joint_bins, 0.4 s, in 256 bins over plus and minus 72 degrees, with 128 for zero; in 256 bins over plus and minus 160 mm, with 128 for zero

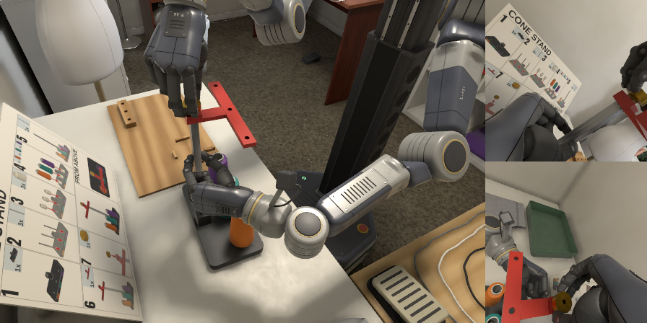R joints -29 83 20 46 -7 -93 -24, 642 64 355, 0 0 -100, 75 66 0, 23, tips 14 25 124, 24 62 125, 6 63 125, -9 40 61, -21 39 54. L joints 27 55 -54 39 135 -64 -9, 643 68 231, -26 -97 0, -97 26 1, 1, tips 16 -36 124, 16 -58 125, 7 -45 63, -10 -43 56, -22 -42 51. Torso joints 609. Base. Camera 843 442 663, -44 -53 -72, -79 61 3

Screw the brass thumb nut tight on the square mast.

116 129 116 122 81 126 213 20 129 132 126 128 127 128 128 127 127 127 128 127 127 129 126 128 128 128 127 128 128 128 0 128 128 128 128 128 128 128 128 128 128 128 128 128 128 128 128 128 128 128
